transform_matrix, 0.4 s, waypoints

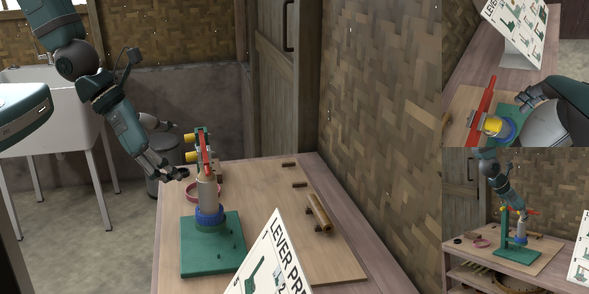R 503 -38 250, 58 51 -63, 17 -84 -52, 93, tips 15 -9 124, 22 104 125, 4 94 125. Base. Camera 721 -727 584, -16 89 -42, 99 15 -7
matrix: 0.793 0.175 0.584 0.503 -0.195 -0.835 0.514 -0.038 0.578 -0.521 -0.628 0.250; gripper: 0.093; thumb: 0.015 -0.009 0.124; index: 0.022 0.104 0.125; middle: 0.004 0.094 0.125
base: 0.000 0.000 0.000

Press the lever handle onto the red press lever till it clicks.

matrix: 0.797 0.184 0.575 0.504 -0.179 -0.838 0.516 -0.039 0.577 -0.514 -0.634 0.252; gripper: 0.083; thumb: 0.015 -0.002 0.124; index: 0.024 0.092 0.125; middle: 0.007 0.092 0.125
